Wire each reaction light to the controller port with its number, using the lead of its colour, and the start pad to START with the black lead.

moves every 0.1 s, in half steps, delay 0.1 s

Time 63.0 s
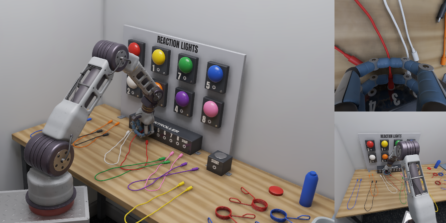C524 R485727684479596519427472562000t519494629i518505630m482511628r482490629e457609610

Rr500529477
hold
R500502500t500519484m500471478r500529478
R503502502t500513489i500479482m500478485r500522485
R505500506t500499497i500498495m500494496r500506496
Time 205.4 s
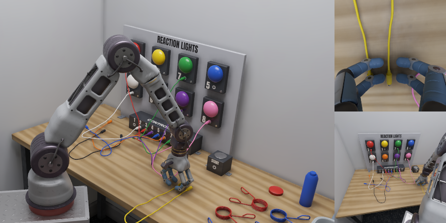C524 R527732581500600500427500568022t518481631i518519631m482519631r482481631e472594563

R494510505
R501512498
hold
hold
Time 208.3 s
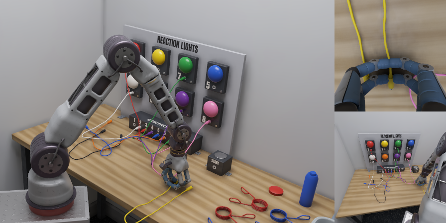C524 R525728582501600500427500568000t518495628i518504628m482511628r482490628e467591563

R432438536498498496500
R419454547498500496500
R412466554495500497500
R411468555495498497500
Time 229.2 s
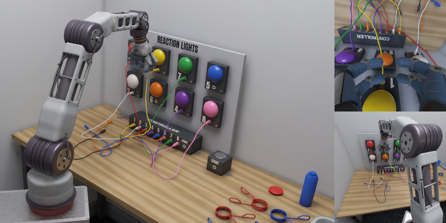C524 R481645688514596524413500549024t518480631i518520630m482520631r482480631e434586587

R403510457492470504500
R405522461492468504500
R409540469491468503500
R417554477491466503500
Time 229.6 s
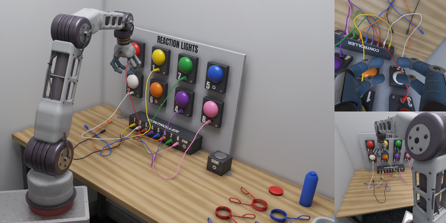C524 R461650680507597521404500528022t518481631i518519630m482519630r482481630e426581578

R426570488491466503500
R436580495492468502500
R441588501492470502500
R446592504492470502500
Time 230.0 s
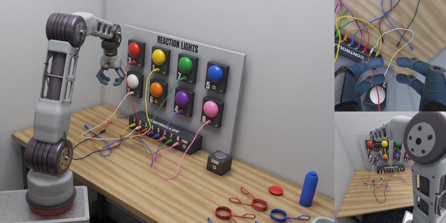C524 R447666678501599516400500504022t518481631i518519630m482519630r482481630e423582579

R449594506493472500500
R449594506493472500500
R449592506491472499500
R449594506491470499500
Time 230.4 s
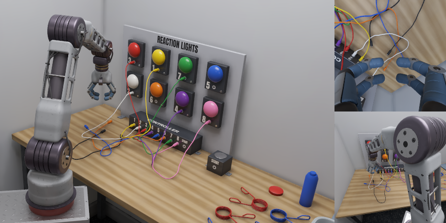C524 R437684679499599511401500486022t518481631i518519630m482519630r482481630e422584586

R448594508494470498500
R448594508494472498500
R452592510494472498500
R458594512494472498500
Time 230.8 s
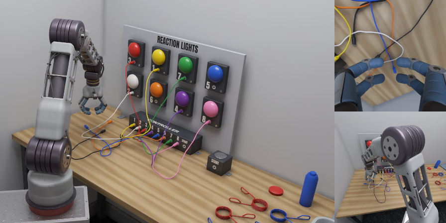C524 R425706681499600504407500463022t518481631i518519630m482519630r482481630e419591600

R476592520494474498500
R498586528495478497500
R514568529497486498500
R517546524498492499500
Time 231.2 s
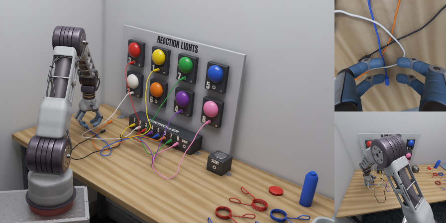C524 R423723686500600500414500449022t518481631i518519630m482519630r482481630e419600613

R513524514500496500500
hold
hold
hold
R486496524
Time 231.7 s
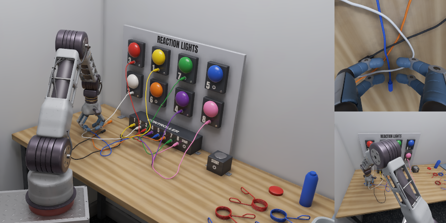C524 R425727688500600500415500447022t518481631i518519630m482519630r482481630e420603616

R472494548500498500500
R467502555
R474508545
R486524524
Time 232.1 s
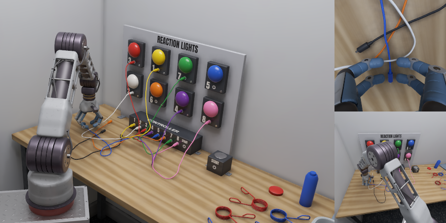C524 R420726696500600500416500446022t518481631i518519630m482519630r482481630e417608621

R498532503
R506532492
R508524488
R506514492
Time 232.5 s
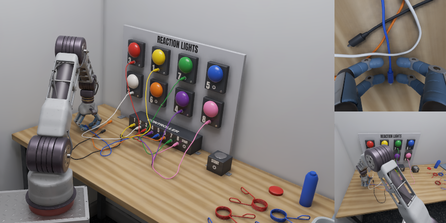C524 R419732697500600500416500446022t518481631i518519630m482519630r482481630e417611624

hold
hold
Rt500501500i500499500m500499500r500502500
Rt500504500i500496500m500495500r500505500
hold
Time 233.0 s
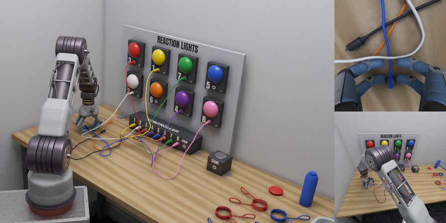C524 R420733697500600500416500446020t518482630i518518630m482518630r482483630e417610624

Rt500504500i500496500m500495500r500505500
Rt500503500i500496500m500495500r500505500
Rt500503500i500496500m500495500r500505500
Rt500503500i500496500m500501500r500499500
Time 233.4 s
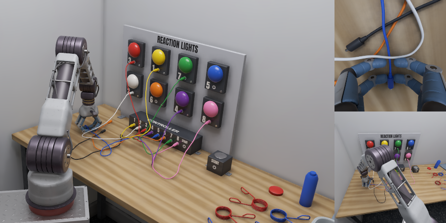C524 R420733697500600500416500446010t518487630i518513630m482513631r482487631e417610623

Rt500503500i500496500m500501500r500499500
Rt500504500i500496501
Ri500496500
Rt500503500i500496500
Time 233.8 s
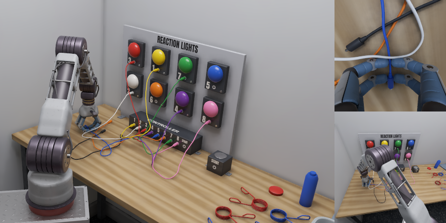C524 R420733696500600500416500446002t518491630i518509630m482514630r482486630e417610623

Rt500503500i500495500
Rt500504500
Ri500495500
R500504500t500503497i500493496m500494497r500507497
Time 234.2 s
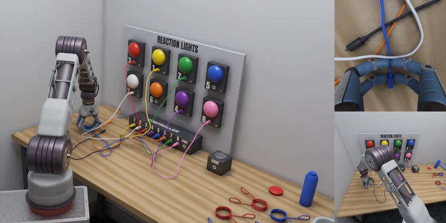C524 R420733696500600500416500446000t518492631i518508631m482514631r482486631e417610623

Rt500512491i500481486m500481488r500520488
Rt500519484i500471475m500472478r500529478
Rt500520483i500470473m500470476r500529476
R497500498m500471477
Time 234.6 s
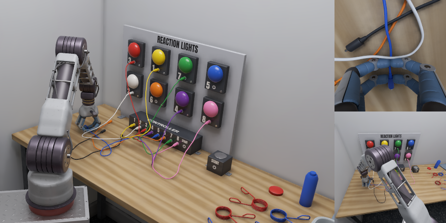C524 R420733696500600500416500446000t518495629i518506629m482511629r482490628e417611624

R476494489t500519485i500471475
R453486473502504501500
R438480450503510502500r500529478
R434476430503514502500i500471474
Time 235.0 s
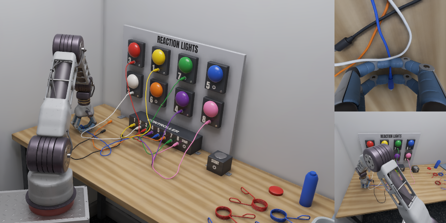C524 R413732693500600501415500448000t518495629i518506629m482511628r482490628e415608622

R441474413503516502500t500519484
R456472404503518502500
R486468400503520502500
R509464402503520502500
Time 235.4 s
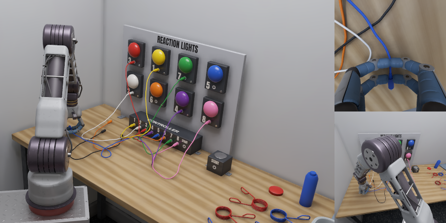C524 R403725671499600504408500461000t518495629i518506629m482511628r482490628e409594604

R532458408503520502500
R545456414503518502500
R557456420503518502500
R563454427504518501500
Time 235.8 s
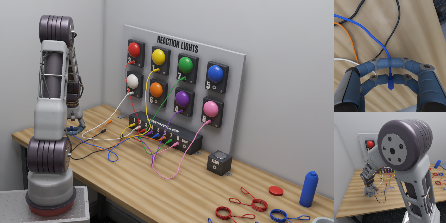C524 R411716653498600508403500474000t518495629i518506629m482511628r482490628e414583585

R570452434504518501500
R574450439504518501500
R578450447503518499500
R581450453503518499500
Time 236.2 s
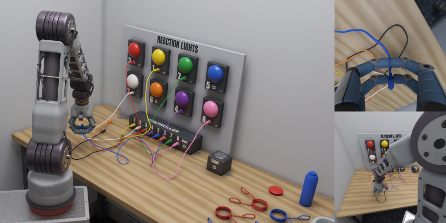C524 R424707641498599512401500485000t518495629i518506629m482511628r482490628e417578570

R584450456503518499500
R584448459503518499500
R587448462503518499500
R587450465504518498500
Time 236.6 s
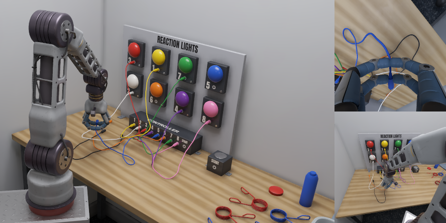C524 R444695631499599515400499500000t518495629i518506629m482511628r482490628e417576552

R589450466504518498500
R589452469504518498500
R591452473504518498500
R592452476504518498500
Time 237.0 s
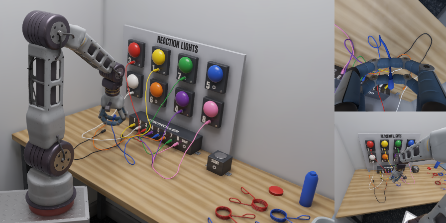C524 R463685625502598518401500513000t518495629i518506629m482511628r482490628e415575546

R592452479504518498500
R594454480504518498500
R595454483504518498500
R595456485504520498500
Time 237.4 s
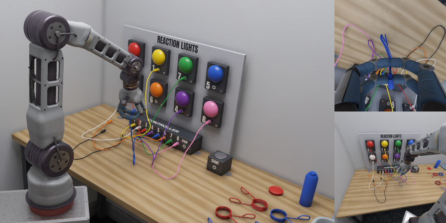C524 R483675621505598521403499526000t518495629i518506629m482511628r482490628e417575547

R596458488504520498500
R597460494504518498500
R599462500502518497500
R600466506502518497500
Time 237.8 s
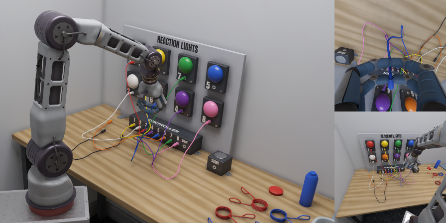C524 R503666619509597523408500539000t518495629i518506629m482511628r482490628e425576552

R600468510504518498500
R600470513505518496500
R601474516505518496500
R599476522505518496500
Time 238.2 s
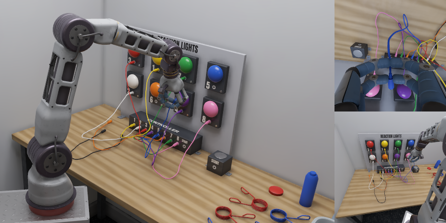C524 R525660622514596524414500551000t518495629i518505629m482511628r482490628e437579559

R592480532502516497500
R582486540502514497500
R568494547502510497500
R556498549502508497500
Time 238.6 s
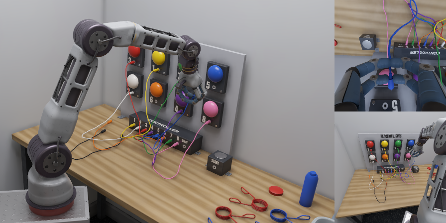C524 R541657628517595524419500559000t518495629i518505629m482511628r482490628e448583564

R548500550501506498500
R546502549503506499500
R540502544
R533502537501504498500
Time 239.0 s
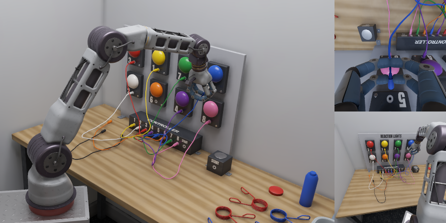C524 R552657640519595525422500562000t518495629i518505629m482511628r482490628e461591574

R520500521
R507500507
hold
hold
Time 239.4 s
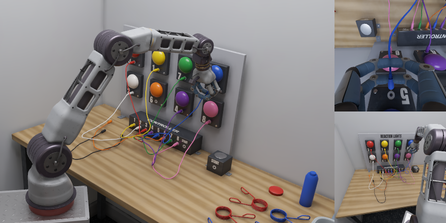C524 R555657643520595524422500563000t518495629i518505629m482511628r482490628e463593576

hold
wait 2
R508496510500502500500
R515492517
R516494519500502500500
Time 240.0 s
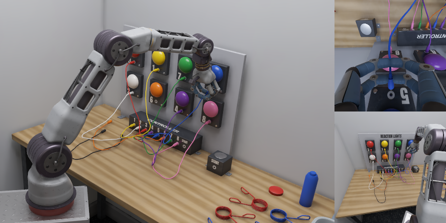C524 R556656644520595524423500564000t518495629i518505629m482511628r482490628e464594577

R511492512
R508490510
R504484508
R506480509
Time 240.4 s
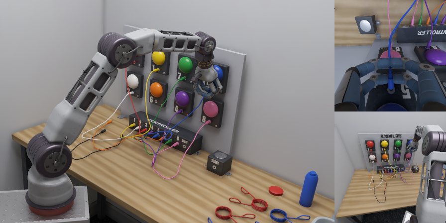C524 R557655646520595524423500564000t518495629i518505629m482511629r482490628e466595579

R508476510r500529477
R511480512m500470476
R511482515
R510488514r500530475
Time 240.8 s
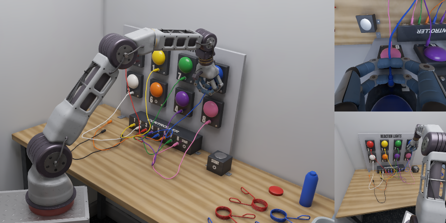C524 R558652647520595523423500564000t518495629i518506629m482512630r482489630e468597580

R510490514m500469474
hold
R509492511
R502494504
R496494495
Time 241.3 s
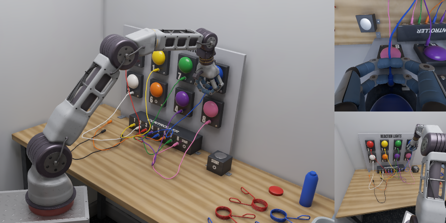C524 R558652647520595524423500564000t518495629i518505629m482512630r482489630e467597580

R495494494
hold
Rt500520484i500470474
hold
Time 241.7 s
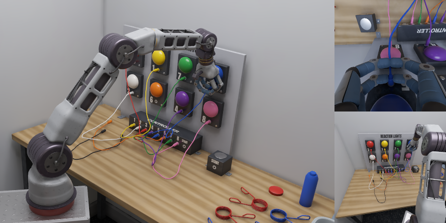C524 R558652647520595524423500564000t518495629i518506629m482511631r482489630e467596579

hold
Rr500530474
hold
Rt500519484i500471474
R502496501t500512490i500479483m500477482r500523482
R505494506t500498498i500497495m500493494r500506494
Rt500488502i500512501m500506500r500493500
R502494501t500487502i500515502m500508501r500491501
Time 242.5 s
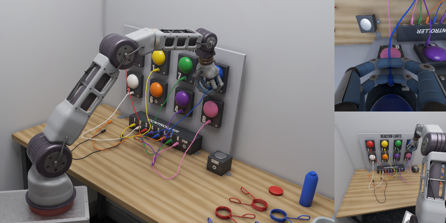C524 R558652647520595524423500564000t518491629i518506629m482512630r482489630e467597580

R487482486500500500500t500488502i500515503m500509501r500491502
R471472468499498502500t500495500i500507501m500505501r500495501
R450476446495498504500t500499500i500501500m500501500r500499500
R433494432493496507500t500502500
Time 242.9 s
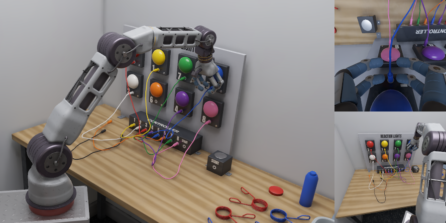C524 R555648643520595524423500564025t518479631i518520631m482520631r482480631e462592575

R421508428490496508500
R418518432490496508500
R417526441490496508500
R414534448490496508500
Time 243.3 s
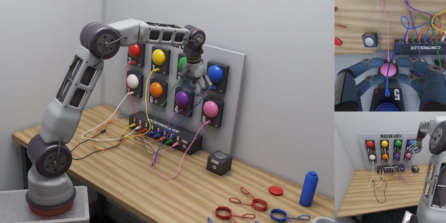C524 R538650628514597518421500562022t518481631i518519631m482519631r482480631e448583566

R411542460489494509500
R410548472489494509500
R409552484489496509500
R409556491490496508500
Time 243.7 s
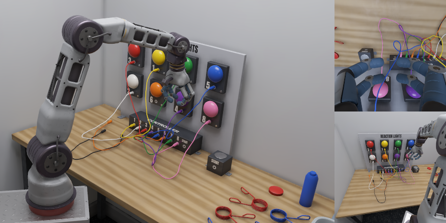C524 R522658621509599512419500559022t518481631i518519631m482519631r482480631e439580561

R411558495490496508500
R412558498490496508500
R412558500490496508500
R412558500491496506500
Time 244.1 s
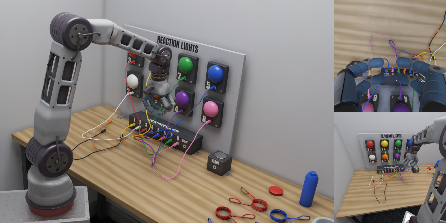C524 R502670619504600505418500557022t518481631i518519631m482519631r482480631e431578559

R411560499490496508500
R411560499490496508500
R412558500490496508500
R412558500491496506500
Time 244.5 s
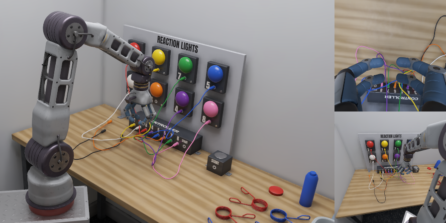C524 R481684619499600497416501554022t518481631i518519631m482519631r482480631e426577559

R411558502491496506500
R410558504492496509500
R412558505492496509500
R411558506491496506500
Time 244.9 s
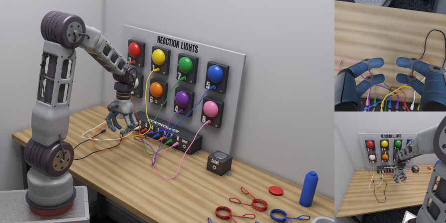C524 R465695619495599491414501551022t518481631i518519631m482519631r482480631e425577561

R411558506491496506500
R411558506490496508500
R412558508490496508500
R414558509491496506500
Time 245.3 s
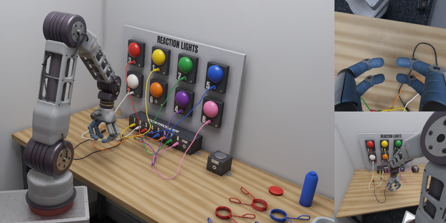C524 R446707620491598483413501549022t518481631i518519631m482519631r482480631e425579569

R424560508494496505500
R438562509494496505500
R457556507495498504500
R473544503498500503500
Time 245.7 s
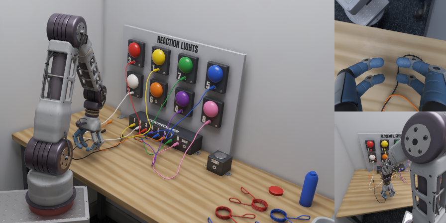C524 R428721622489596476411501546022t518481631i518519631m482519631r482480631e423584585

R487524501
hold
hold
R500500500
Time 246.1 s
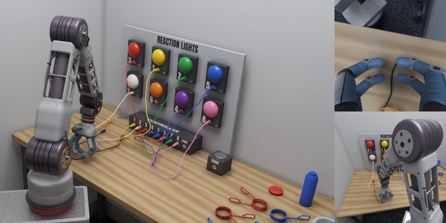C524 R426726622488596476411500546022t518481631i518519631m482519631r482480631e423585588

R501502503
R508512520
R517522536
R513530531
R506530516
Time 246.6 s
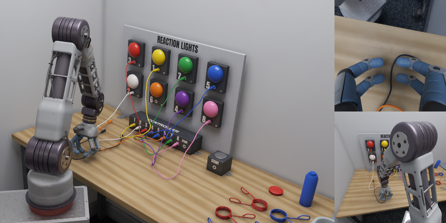C524 R428729627487596476411500546022t518481631i518519631m482519631r482480631e425588594

R502522504
hold
R500506500
hold
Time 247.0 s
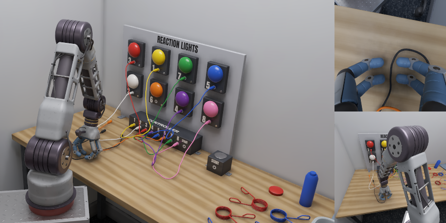C524 R428732628488596476411500546022t518481631i518519631m482519629r482481629e426589596

Rt500501500i500498500m500500502r500500502
Rt500504499i500495500m500496501r500504501
hold
Rt500504500i500495500m500496501r500504501
Rt500503500i500495500m500497501r500503501
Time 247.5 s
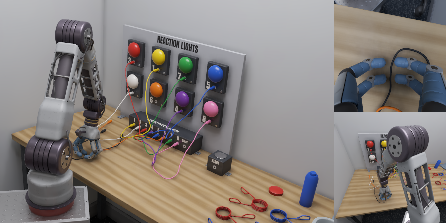C524 R428732628488596477411500546013t518485630i518514631m482515629r482485629e426589596

Rt500503500i500495500m500497501r500503501
Rt500503500i500495500m500497501r500503501
Rt500503500i500495500m500497501r500503501
Rt500504500i500495500m500497501r500503501
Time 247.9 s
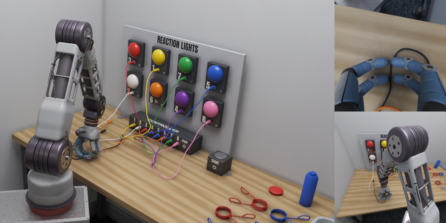C524 R428732628488596477411500546004t518489630i518509631m482512629r482488629e426589596

Rt500504500i500495500m500497501r500503501
Rt500504500i500497500m500497501r500503501
Rt500504500m500497502r500503502
R499504494497498501500t500504500m500497502r500503502
